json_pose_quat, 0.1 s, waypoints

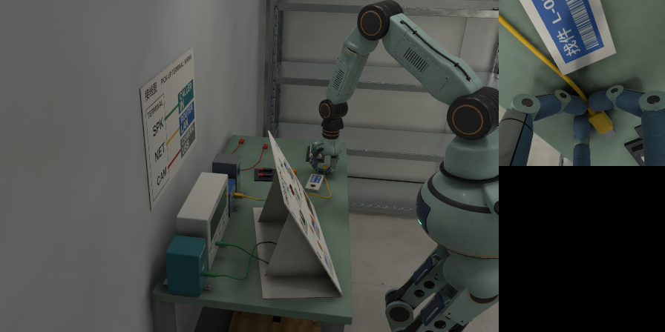R 356 -295 0, 1 -2 -100, 46 -89 3, 8, tips 0 -3 133, 13 9 133, -15 9 133. Base. Camera 378 1297 797, 15 -89 -44, -99 -17 1
{"arm": {"position": [0.356, -0.295, 0.000], "rotation": [0.013, 0.972, 0.237, 0.004], "gripper": 0.008, "thumb": [0.000, -0.003, 0.133], "index": [0.013, 0.009, 0.133], "middle": [-0.015, 0.009, 0.133]}, "base": [0.000, 0.000, 0.000]}

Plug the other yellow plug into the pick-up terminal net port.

{"arm": {"position": [0.357, -0.295, 0.000], "rotation": [0.014, 0.972, 0.236, 0.001], "gripper": 0.000, "thumb": [0.000, 0.001, 0.130], "index": [0.006, 0.003, 0.129], "middle": [-0.008, 0.005, 0.129]}}
